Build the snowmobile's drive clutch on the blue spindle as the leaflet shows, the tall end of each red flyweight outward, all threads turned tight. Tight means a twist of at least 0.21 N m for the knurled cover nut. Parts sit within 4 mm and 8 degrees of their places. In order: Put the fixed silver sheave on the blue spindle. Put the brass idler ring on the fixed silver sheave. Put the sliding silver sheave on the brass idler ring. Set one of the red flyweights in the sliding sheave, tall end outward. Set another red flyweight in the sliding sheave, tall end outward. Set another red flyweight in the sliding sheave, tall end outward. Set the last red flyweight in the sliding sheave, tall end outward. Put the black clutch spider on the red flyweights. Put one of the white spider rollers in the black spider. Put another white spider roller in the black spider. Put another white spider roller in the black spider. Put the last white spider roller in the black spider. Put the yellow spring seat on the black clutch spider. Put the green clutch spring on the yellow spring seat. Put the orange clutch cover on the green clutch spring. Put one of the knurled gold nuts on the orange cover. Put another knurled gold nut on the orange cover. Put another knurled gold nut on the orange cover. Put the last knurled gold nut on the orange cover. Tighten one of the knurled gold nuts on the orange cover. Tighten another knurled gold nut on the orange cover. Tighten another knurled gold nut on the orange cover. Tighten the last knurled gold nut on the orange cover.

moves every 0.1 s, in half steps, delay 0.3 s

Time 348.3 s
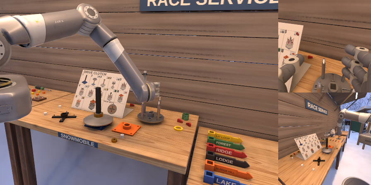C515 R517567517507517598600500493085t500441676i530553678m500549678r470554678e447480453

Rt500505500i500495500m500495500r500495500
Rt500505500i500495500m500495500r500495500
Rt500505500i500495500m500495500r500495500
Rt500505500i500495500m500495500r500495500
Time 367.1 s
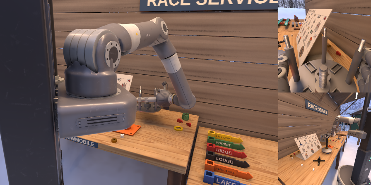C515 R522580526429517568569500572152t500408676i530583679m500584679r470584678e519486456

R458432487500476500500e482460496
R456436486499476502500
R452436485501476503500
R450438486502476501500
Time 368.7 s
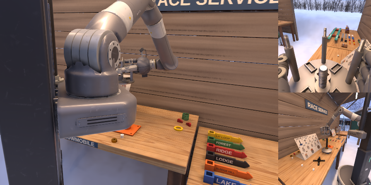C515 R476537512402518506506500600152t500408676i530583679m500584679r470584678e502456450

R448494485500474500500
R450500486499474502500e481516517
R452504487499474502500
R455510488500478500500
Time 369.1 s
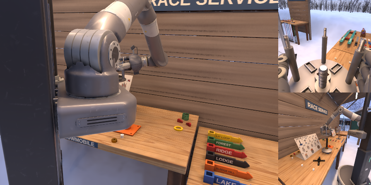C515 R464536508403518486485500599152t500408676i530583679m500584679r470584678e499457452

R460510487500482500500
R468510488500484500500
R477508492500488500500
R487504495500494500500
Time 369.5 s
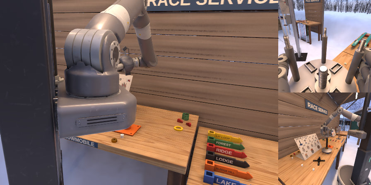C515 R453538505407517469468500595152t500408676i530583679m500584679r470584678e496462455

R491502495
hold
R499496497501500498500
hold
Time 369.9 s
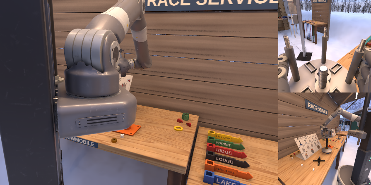C515 R450541504409517463463500593152t500408676i530583679m500584679r470584678e494464457

hold
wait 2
R501492498t500521507i500488503
R501492496
hold
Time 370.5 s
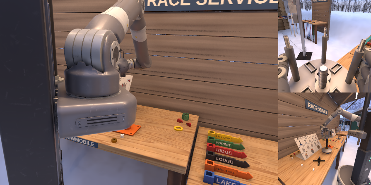C515 R449541504409518463463500593152t500408676i530583679m500584679r470584678e494464457

hold
hold
R501496498500498500500
R498496499501496498500
R500498500
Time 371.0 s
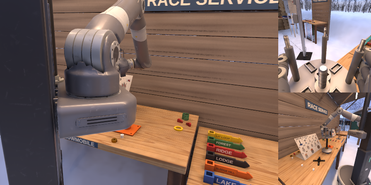C515 R450540504409518463463500593152t500408676i530583679m500584679r470583678e494463457

R500498500
R501502498
R501506498
R501512498
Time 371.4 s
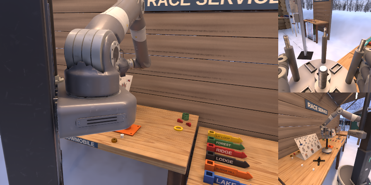C515 R449541504410518462461500592152t500408676i530583679m500584679r470583678e494464457

R501512498
R501506498
R501498498
hold
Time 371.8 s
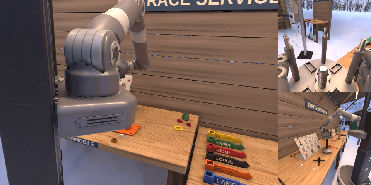C515 R449544504410518462461500592152t500408676i530583679m500584679r470583678e494466458

hold
R501510498e493508506
R501528498
R501548498
R503562499
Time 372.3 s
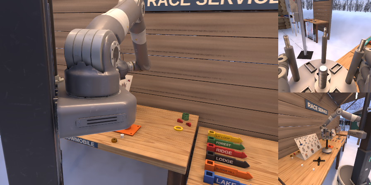C515 R449546504409518462461500592152t500408676i530583679m500584679r470583678e494467459

R503570499e499554521
R501574498
R498574499
R501568498
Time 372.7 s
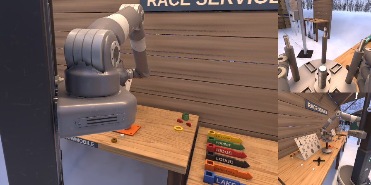C515 R449560504410518461461500592152t500408676i530582679m500583679r470583679e494478463

R501556498
R498540499e495534509
R499526497
R499516497
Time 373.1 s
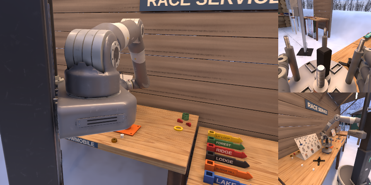C515 R449576504410518461461500592152t500408676i530582679m500583679r470583679e495491466

R501506498
hold
hold
R499504497t500515505i500492502m500492502r500489503
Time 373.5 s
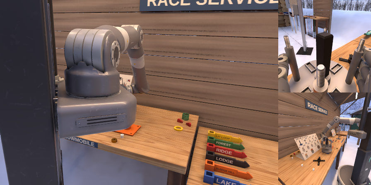C515 R449581504409518462461500592152t500408676i530582679m500583679r470583679e494495467

Rt500505502i500497501m500497501r500496501
R501502498t500499500i500501500m500501500r500501500
Rt500498499i500502500m500502500r500502500
Rt500498498i500503500m500503500r500503500
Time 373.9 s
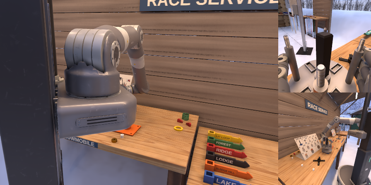C515 R449581504409518462461500592152t500407675i530582679m500583679r470583679e494495467

Rt500497498i500502501m500503500r500502501
Rt500489493i500516493m500514494r500514494
R503498499t500493496i500518492
R515496505i500513494
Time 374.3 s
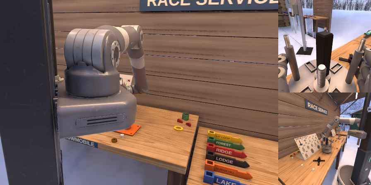C515 R449581504409518462461500592152t500404674i530587679m500587679r470587678e494495467

R530492511i500503498
R538492514m500502499r500502499
R533492514m500501499
R519496507
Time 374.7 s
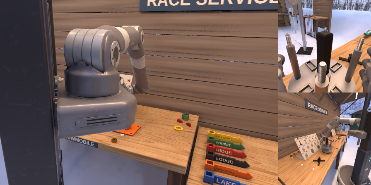C515 R452581505410519462461500592152t500397670i530602672m500599673r470600673e497496466

hold
R500500500
hold
hold
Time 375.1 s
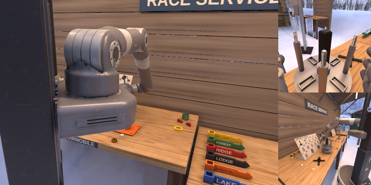C515 R457580507409518462461500592152t500397670i530601672m500600672r470600672e500498466

Rt500502501i500504498m500499501r500504498
Rt500505503i500509495m500496503r500512494
Rt500508505i500517490m500492505r500514492
Rt500509505i500520487m500491505r500516490
Rr500511492
Ri500506495r500509493
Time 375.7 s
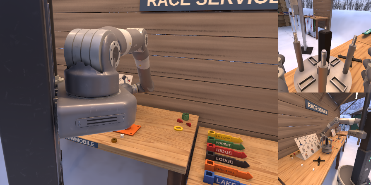C515 R457580507409518462461500592152t500401672i530610667m500597675r470611667e500498466

Ri500502498
hold
R503496499t500505500m500495500
R514486503501502498500t500513500m500488500
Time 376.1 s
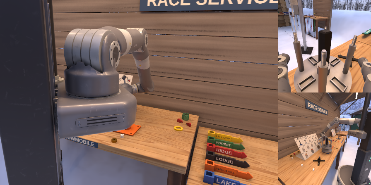C515 R457580507409518462461500592152t500407675i530623658m500591678r470623659e500498466

R530478507502504494500t500512500m500488500
R542478502505508487500t500510500m500489500e500454494
R544482497507510481500t500508500m500489500
R537486497508510479500t500507500m500489500
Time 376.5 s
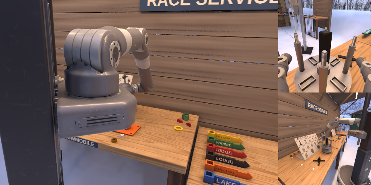C515 R459578507409520463462500593142t500416676i530624657m500581678r470624657e501495465

R531492496507510481500t500506500m500489500
R529494496506510483500t500506500m500489500
R529494496505510481500t500507500m500489500
R535496498506510479500t500508500m500489500
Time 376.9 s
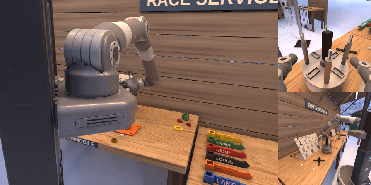C515 R468575508410534471469500595118t500426676i530624657m500567678r470624657e499482463

R541496498506510477500t500509500m500489500
R557498495507514470500t500509500m500488500e473448486
R572500494507520462500t500509500m500488500e468444484
R584502499506522460500t500509500m500488500e466448481
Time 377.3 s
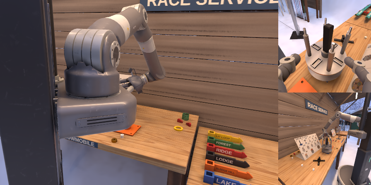C515 R476575507414548480477500597097t500433676i530624657m500554678r470624657e496472460

R589506501505520457500t500509500m500488500
R592512504503520456500t500509500m500488500
R591516508501520458500t500510499m500488499
R592518510500520460500t500511499m500494499e465496502
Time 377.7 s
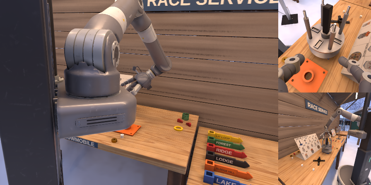C515 R493575507429570495493500600073t500443677i530624657m500540678r470624657e490461456

R591522512498520459500t500512500m500496500
R588526515496520458500t500512500
R589528520496518458500t500512500
R588532521494518457500e463542527
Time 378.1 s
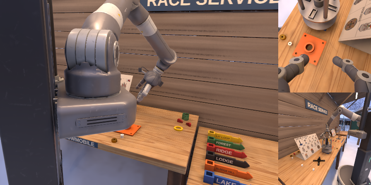C515 R514580509454589505509499600050t500455676i530624657m500528678r470624657e483459456

R585536525492520459500t500505499i500498502m500491498r500498501e459558532
R581538528492520459500t500503500i500501500m500499500r500500499e463568531
R581540529490520458500t500504499i500500501m500496499r500501500e465582532
R577540528487520459500t500509498i500494505m500491497r500497503e469596531
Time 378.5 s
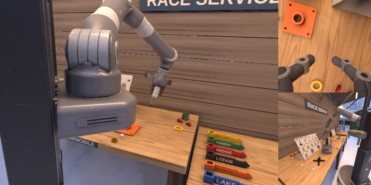C515 R535586513484599505523499597036t500467676i530624657m500526678r470624657e477468461

R572542530485520458500t500501500i500499500m500501500r500501500
R568546529483520458500t500501501i500503497m500506502
R562546529482520457500t500499501i500507494m500508502
R555544524482518462500
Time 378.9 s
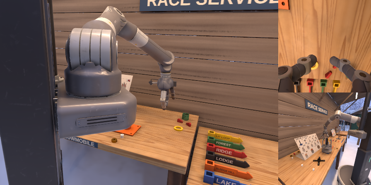C515 R553594519514599496539499592022t500473675i530619662m500518676r470623659e472488468

R548544520484514469500i500505496
R541544504489510479500i500502498
R531540492493504489500
R518524492
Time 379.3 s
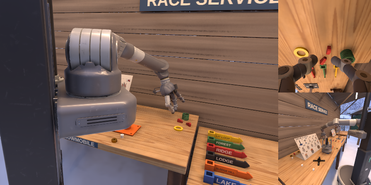C515 R568603525539589478552498586030t500472676i530624658m500526678r470625657e479514470

hold
hold
hold
hold
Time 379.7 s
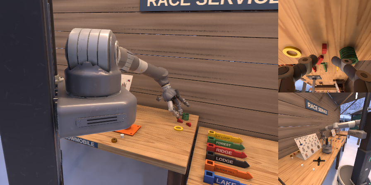C515 R574609524545585473554498584031t500472676i530625657m500526678r470625657e484521469

R500500500
R499500502
hold
hold
R501512496501502498500t500502500m500498500
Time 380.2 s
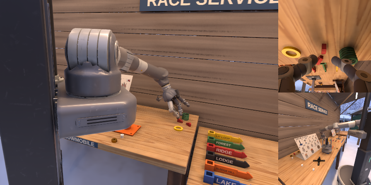C515 R573610524545585473554498584031t500472676i530625657m500526678r470625657e484521469

R502524494501504498500t500505500m500495500
R501528496500504500500
R500524500t500504500m500495500
R500516500t500504500m500495500
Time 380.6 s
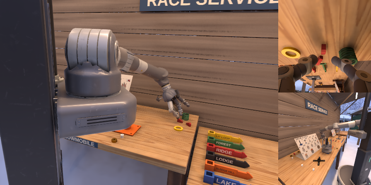C515 R573611524546585473555497583029t500473676i530625657m500525678r470625657e485523468

R500510500t500504500m500495500
Rt500504500m500495500
Rt500504500m500495500
R500500500t500504500m500495500
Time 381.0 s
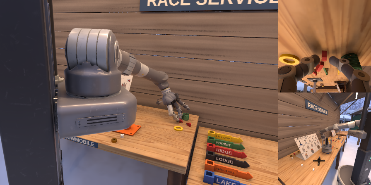C515 R574616524545585472556497583018t500478676i530625657m500519678r470625657e487525467

Rt500504500m500495500
Rt500501500m500497499
R497498501t500504498i500495504m500492496r500497502
R489486507t500508496i500493506m500486493r500493506
